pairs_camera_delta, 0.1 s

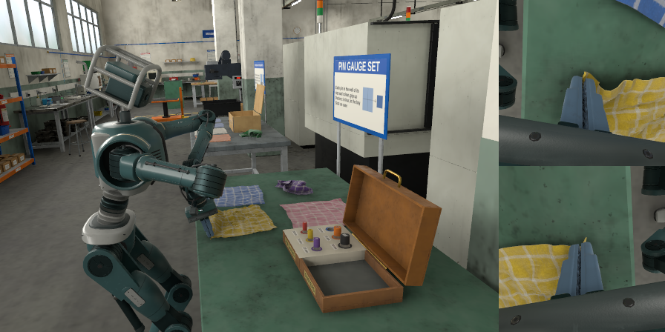R -146 249 1451, 30 91 29, -94 33 -8, 1. L -175 191 1680, 31 90 29, 94 -34 6, 2. Base. Camera 634, -5 -96 -26

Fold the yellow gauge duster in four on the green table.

R: position x=-4 y=+2 z=-1 rotation rx=-0.1 ry=+0.1 rz=+0.0 grip=-1 | L: position x=-4 y=+2 z=+0 rotation rx=+0.2 ry=+0.0 rz=-0.1 grip=-2 | base forward=+0 left=+0 turn_left=+0.0
